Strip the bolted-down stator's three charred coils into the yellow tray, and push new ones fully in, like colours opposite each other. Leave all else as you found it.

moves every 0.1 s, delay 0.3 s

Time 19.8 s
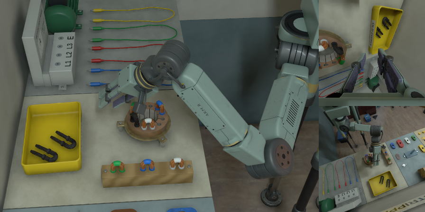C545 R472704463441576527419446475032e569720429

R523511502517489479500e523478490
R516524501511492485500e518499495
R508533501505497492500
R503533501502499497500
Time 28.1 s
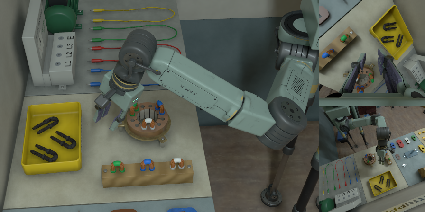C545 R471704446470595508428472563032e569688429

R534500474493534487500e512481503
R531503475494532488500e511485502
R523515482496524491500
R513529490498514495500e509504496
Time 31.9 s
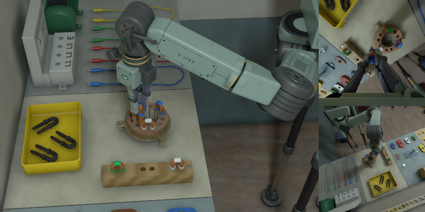C545 R488699455500600499560501580011e569669435

R499519503e502505497
R500512500e503500498
Re502497500
hold
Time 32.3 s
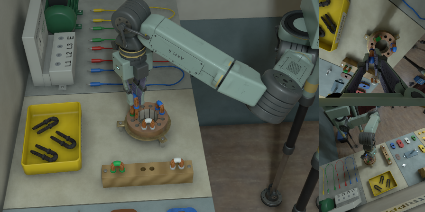C545 R485705467500600499583501556011e564673436

hold
R500504500
R500509500
R500511500
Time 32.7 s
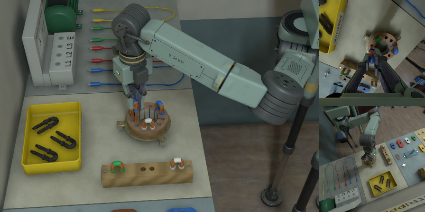C545 R485708467500600500583500556011e565673435

R500511500
R500512500
R500513500
R500509500
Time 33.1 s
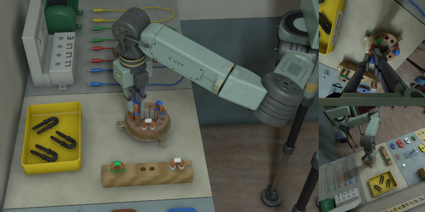C545 R485711467500600500583500556011e566674435

hold
hold
hold
R500507500
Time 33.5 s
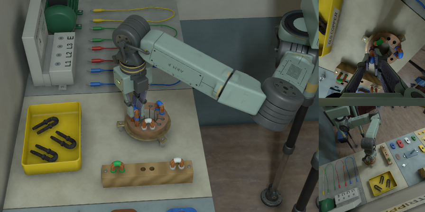C545 R485715467500600500583500556011e566677434

R500514500
R500518500
R500516500500500500521
R500510500
hold
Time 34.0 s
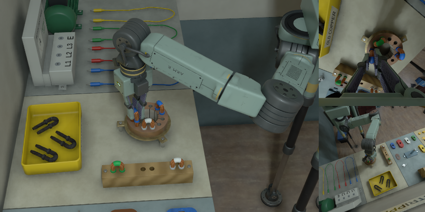C545 R485718467500600500583500556011e566678433

R500500500
hold
hold
hold
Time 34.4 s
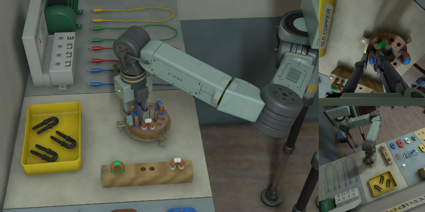C545 R485723467500600500583500556024e566680432

hold
R500489500
R500477500
R501465499500498500500
R505462494500495500500
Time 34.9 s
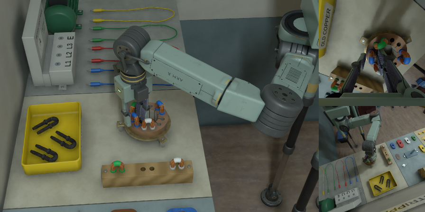C545 R485723467500600500583500556032e566680432

R514469481500485500500
R525482468500474500500
R531492459500467500500
R534495456500464500500
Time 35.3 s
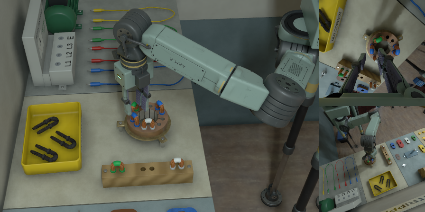C545 R486708465500600500580500560032e567674434

R533496456500464499500
R533496457500464499500
R532498458500466500500
R528503464500471500500
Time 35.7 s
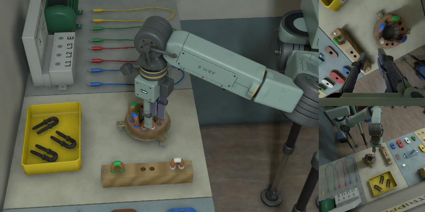C545 R499705448499600500544501590032e582670431

R519516475500480499500
R510529487500489499500
R503535495
R501534499500499500500
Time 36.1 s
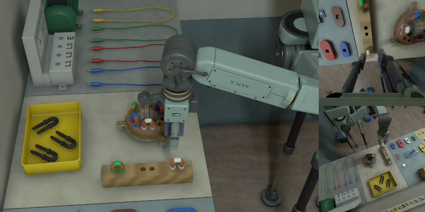C545 R510704434500600500503500600032e597669429

R500529500
R500523500
R500512500
R500505501
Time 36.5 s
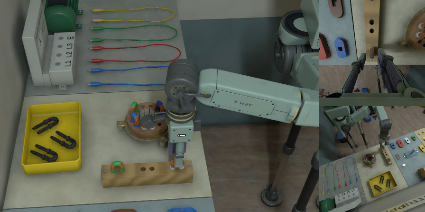C545 R513719430500600500493500600032e601674427

hold
hold
R500499500500500500468
hold
hold
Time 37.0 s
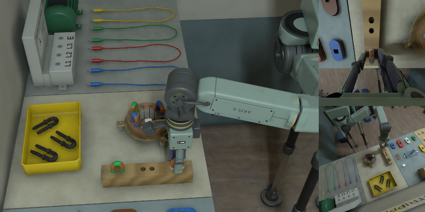C545 R513724430500600500494500600032e602677426

hold
hold
hold
hold
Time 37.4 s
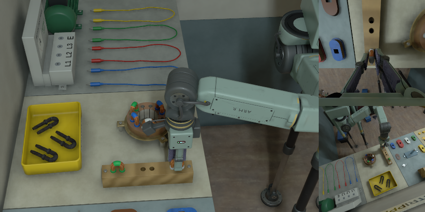C545 R513723430500600500494500600014e602677426

hold
R500499500
R500490500
R500479500
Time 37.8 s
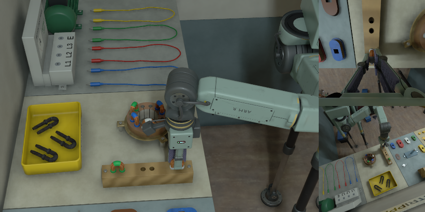C545 R513723430500600500494500600011e602677426

R500470500
R499465500
R498459505
R495456512e488483507
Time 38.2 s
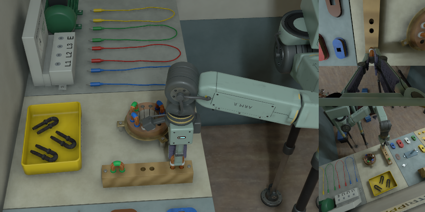C545 R513718430500600500494500600011e601675426

R490467527e481492504
R484483542e475497503
R480495551e472499503
R479498553e469500504
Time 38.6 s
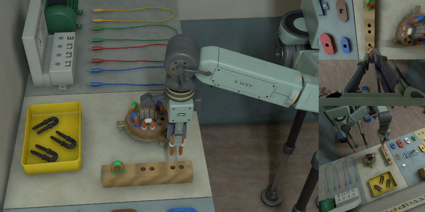C545 R512701433500600500493500600011e598668429

R480500552e469499506
R479501554
R479500554
R480501551e466498512
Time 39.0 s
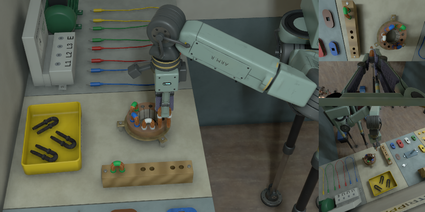C545 R504698454501600500494500600011e587667431

R483508545e469503510
R487516535e477505507
R492521520
R497521508
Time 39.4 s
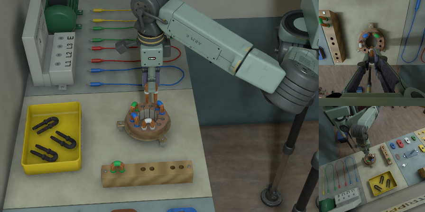C545 R495699476501600500494500600011e573665436

R500514500
hold
R500500500
hold
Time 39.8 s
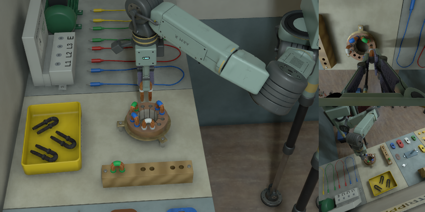C545 R493707483501600500494500600011e567667437

R500501500
R500504499
R501508500
R500511500
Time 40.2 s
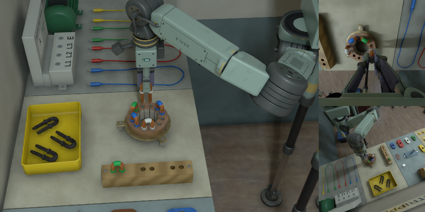C545 R493708483500600500494500600011e567668437

R500511500
R500512499
R500513500
R500509500
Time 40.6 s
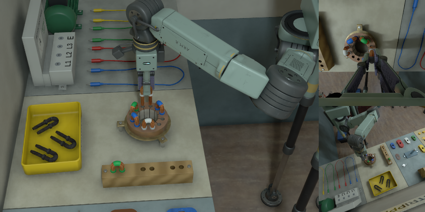C545 R493711483500600500494500600011e567669436

hold
R500500500
hold
R500501500
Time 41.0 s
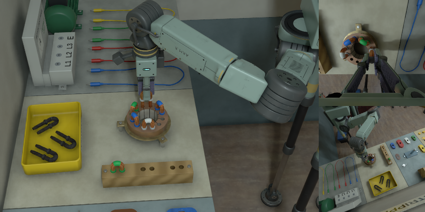C545 R493715483500600500494500600011e567671435

R500507500
R500514500
R500517500
R500516500500500500521
R500510500
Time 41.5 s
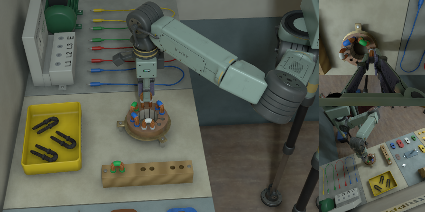C545 R493717483500600500494500600011e567672435

hold
hold
hold
hold
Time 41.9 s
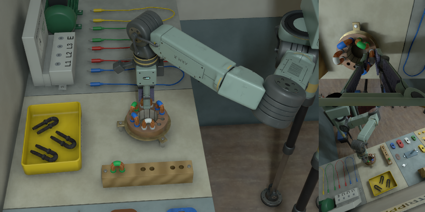C545 R493723483501600500493500600022e567675434

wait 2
R500488500
R500475499
R499463495
R496460487
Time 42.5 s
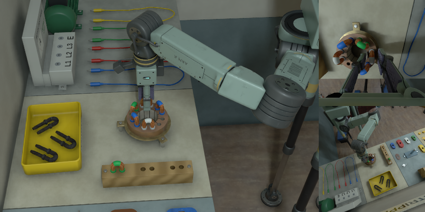C545 R493723483500600500493500600032e567675434

R490470469
R485485452
R482495441
R482497440
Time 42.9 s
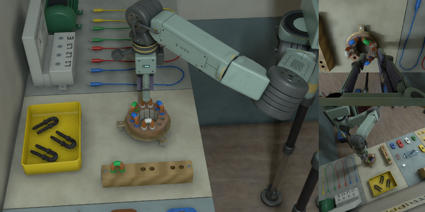C545 R492711482500600500494500600032e568669436

R482497439
R481497438
R481498440
R482502444
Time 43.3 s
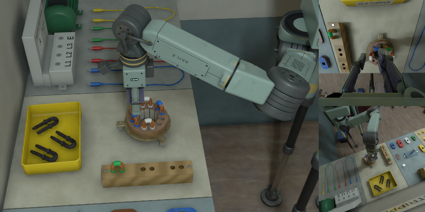C545 R485705459501600501494499600032e568670435

R487515457
R492528472
R496536487
R498536496499500501500
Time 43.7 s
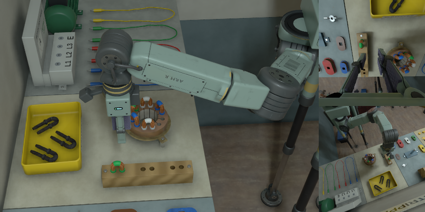C545 R478704435501600501494499600032e563671437

R500532500
R500525500
R500514500
hold
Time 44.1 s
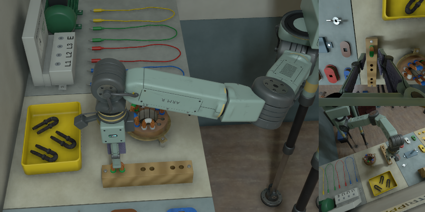C545 R476715428501600501493499600032e562678435

hold
hold
R500500500500500500468
hold
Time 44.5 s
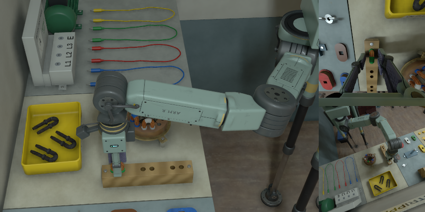C545 R476723427500600500493500600032e564681433

hold
hold
hold
hold
hold
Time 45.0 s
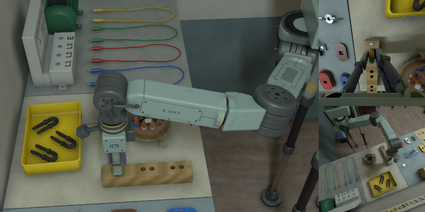C545 R476723427500600500493500600018e564681433

hold
R500494500
R500484500
R500474500
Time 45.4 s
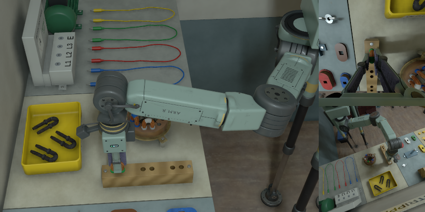C545 R476723427500600500493500600011e564681433

R500468500
R500463501500501500500
R502456503500504500500
R506460509500513500500
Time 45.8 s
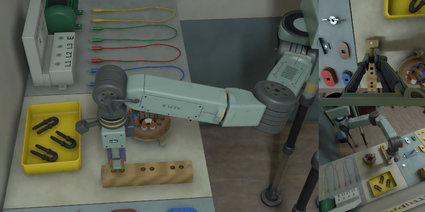C545 R476718427500600500493500600011e563678434

R511474517499525500500
R515490522499533500500
R517497524500536499500
R517499525501538499500
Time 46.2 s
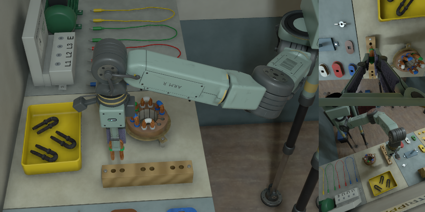C545 R477701429500600500502500600011e561670438

R516500525501538499500e514500494
R517500525501537499500e516497495
R517500526500537500500e514499495
R517500526500537500500e509503495
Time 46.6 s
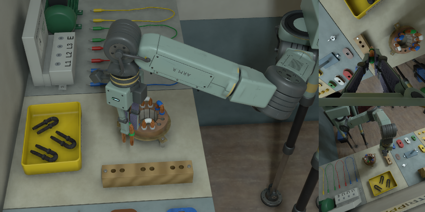C545 R483698439500600499550501587011e567670436

R517500526501538499500e508505495
R517500525501538499500e511496498
R517500524500537499500e511497498
R517500525500538499500e507502497
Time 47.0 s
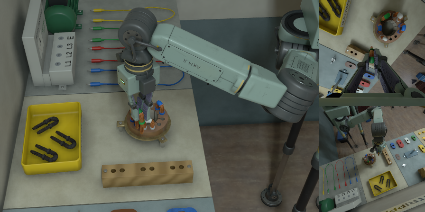C545 R490698449499600499587501549011e573670433

R516500525501537500500e507499498
R515505523501533500500e509496499
R512512519500528500500e506503497
R508519513500519499500e503511495
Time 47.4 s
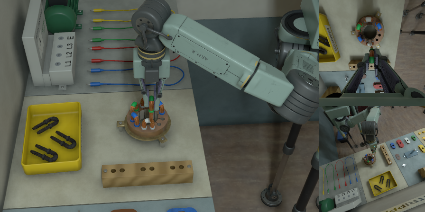C545 R496698459500600499600500503011e577670432

R503522505501509499500
R501518501
hold
hold
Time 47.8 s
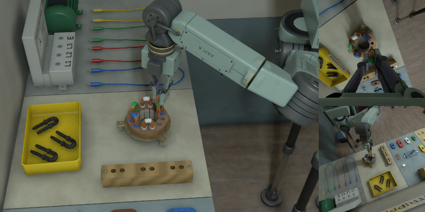C545 R502703468500600499591500458011e580671431

hold
hold
R500505500
R501509500
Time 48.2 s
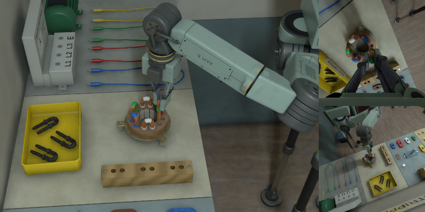C545 R503707468500600500590500456011e580673430

R501512500
R500511500
R500512500
R500513500
R500509500
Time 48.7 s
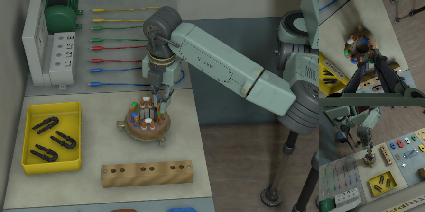C545 R503710468500600500590500456011e580675429

hold
R500500500
hold
R500501500
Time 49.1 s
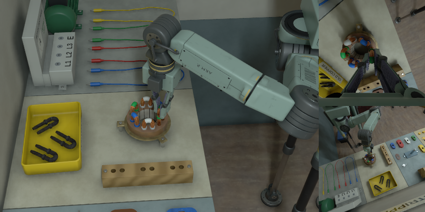C545 R503715468500600500590500456011e580677428

R500507500
R500514500
R500517500
R500516500500500500521
R500510500
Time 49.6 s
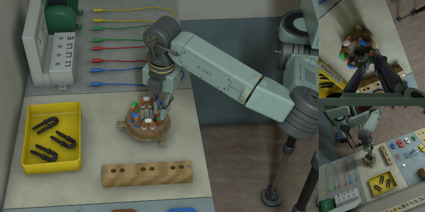C545 R503716468500600500590500456011e580678428

hold
hold
hold
hold
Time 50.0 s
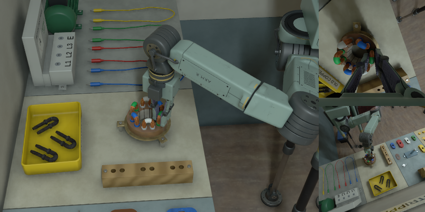C545 R503723468500600500590500456020e581681427

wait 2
R500491500
R500481500
R500469500
R501463500499500502507
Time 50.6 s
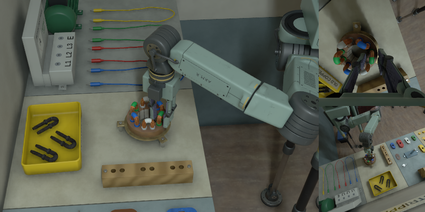C545 R503723468500600500590500456032e581681427

R504460502497500507500
R508462503495500513516
R512464504493500519500
R513468504492500521511
